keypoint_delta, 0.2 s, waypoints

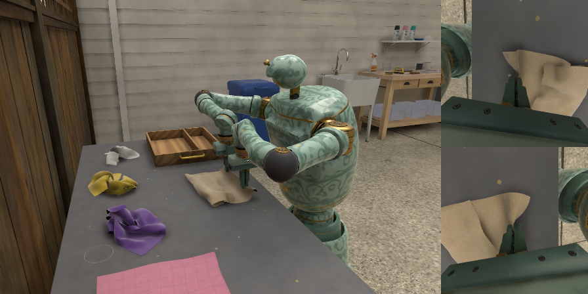R 31 524 1212, 5 100 1, 95 -5 32, 2. L 88 523 1057, 3 100 1, -95 3 -31, 2. Base. Camera 563, 0 33 94, 100 0 0

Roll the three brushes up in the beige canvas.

R492481498491499497491501497 L491481497487500497495501500 B500500500
